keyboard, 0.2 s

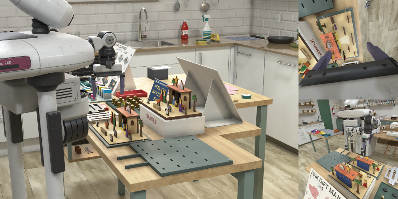R -177 435 1821, 0 100 0, -92 0 -38, 110. Base. Camera 1483, 0 25 97, 100 1 0

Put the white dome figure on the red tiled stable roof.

esc
